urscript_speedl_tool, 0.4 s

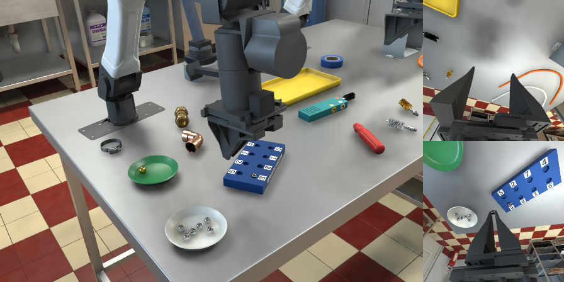R 9 335 537, 7 99 -8, 76 0 64, 8. L 437 301 981, 0 100 -3, 69 2 73, 75. Camera 413, -3 51 86, 100 5 0

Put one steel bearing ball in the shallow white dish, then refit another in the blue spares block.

speedl(in_tool([-0.030, -0.193, 0.020, 0.01, -0.02, 0.44]), a=5) # right
rq_move(255) # right
speedl(in_tool([0.000, 0.000, 0.000, 0.00, 0.00, 0.00]), a=5) # left
rq_move(0) # left
